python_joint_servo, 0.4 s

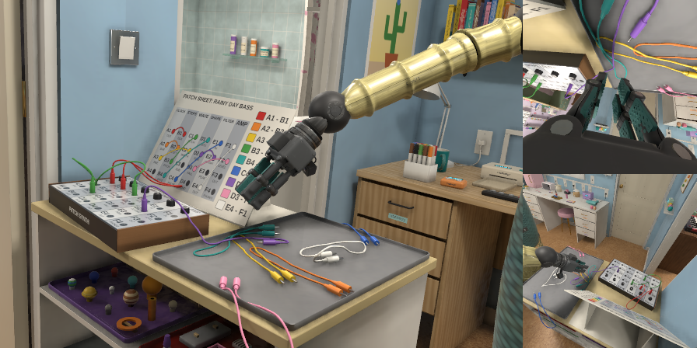R joints 126 41 47 116 120 22 -17, 725 -36 932, 27 62 -73, -92 38 -1, 22. Torso joints 536. Base. Camera -20 678 1217, 69 -68 -23, -69 -72 8
arm.servo_j([2.197, 0.710, 0.817, 2.018, 2.098, 0.380, -0.291])
arm.gripper.move(0.022)
torso.move(0.536)
base.move(0.000, 0.000, 0.000)

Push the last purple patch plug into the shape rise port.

arm.servo_j([2.365, 0.643, 0.414, 2.201, 2.071, -0.222, -0.194])
base.move(0.000, 0.000, 0.001)
